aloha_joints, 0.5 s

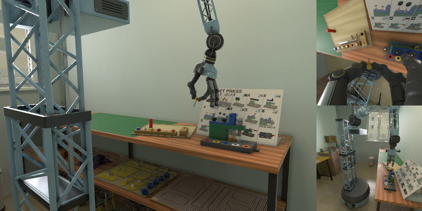R joints 17 59 -9 108 48 32 16, 594 -156 236, -4 31 -95, 11 -94 -31, 10, tips 0 -18 175, 30 95 176, 0 15 177, -30 95 176. Torso joints 893. Base. Camera -396 -732 332, 76 64 -12, 65 -76 -1
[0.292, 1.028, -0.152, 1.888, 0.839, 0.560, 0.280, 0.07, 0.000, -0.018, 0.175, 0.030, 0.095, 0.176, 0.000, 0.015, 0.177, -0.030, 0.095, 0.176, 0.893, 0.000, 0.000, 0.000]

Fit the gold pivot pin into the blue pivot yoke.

[0.604, 1.017, -0.007, 2.022, 1.447, 0.467, -0.446, 0.00, 0.000, -0.006, 0.170, 0.030, 0.096, 0.176, 0.000, -0.005, 0.168, -0.030, 0.095, 0.176, 0.892, 0.000, 0.000, 0.000]
